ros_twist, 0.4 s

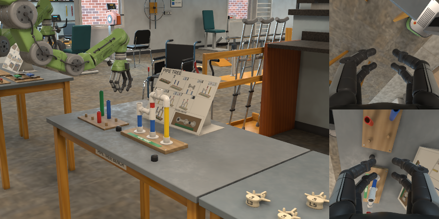R 595 -142 1045, -1 -1 -100, 98 20 -1, 33, tips 18 -24 146, 18 25 147, -18 24 146, -18 -24 146. L 507 461 1186, 0 0 -100, -88 -47 0, 33, tips 18 25 146, 18 -25 147, -18 -24 147, -18 24 147. Base. Camera -532 -1754 1467, 64 73 -26, 75 -66 0

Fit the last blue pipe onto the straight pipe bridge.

right_twist: {linear: {x: 0.018, y: 0.197, z: -0.093}, angular: {x: 0.00, y: 0.00, z: 0.04}}
right_gripper: {position: 0.032}
right_thumb: {thumb_x: 0.000, thumb_y: 0.000, thumb_z: 0.000}
right_index: {index_x: 0.000, index_y: 0.000, index_z: 0.000}
right_middle: {middle_x: 0.000, middle_y: 0.000, middle_z: 0.000}
right_ring: {ring_x: 0.000, ring_y: 0.000, ring_z: 0.000}
left_twist: {linear: {x: 0.000, y: 0.001, z: 0.000}, angular: {x: 0.00, y: 0.00, z: 0.00}}
left_gripper: {position: 0.033}
left_thumb: {thumb_x: 0.000, thumb_y: 0.000, thumb_z: 0.000}
left_index: {index_x: 0.000, index_y: 0.000, index_z: 0.000}
left_middle: {middle_x: 0.000, middle_y: 0.000, middle_z: 0.000}
left_ring: {ring_x: 0.000, ring_y: 0.000, ring_z: 0.000}
cmd_vel: {linear: {x: 0.000, y: 0.000}, angular: {z: 0.000}}
